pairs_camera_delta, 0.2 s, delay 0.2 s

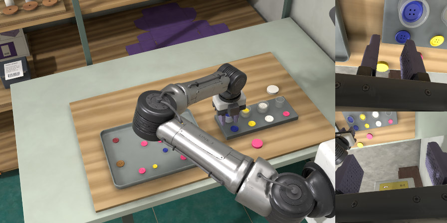R 377 -367 1271, 5 70 71, 95 -26 19, 94. L 199 21 1428, 6 70 71, 96 -23 15, 33. Base. Camera 1949, -5 -70 -71

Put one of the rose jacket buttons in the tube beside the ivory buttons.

R: position x=+0 y=+0 z=+0 | L: position x=-82 y=+45 z=-34 rotation rx=-0.5 ry=-4.0 rz=-3.9 | base forward=+0 left=+0 turn_left=+0.0
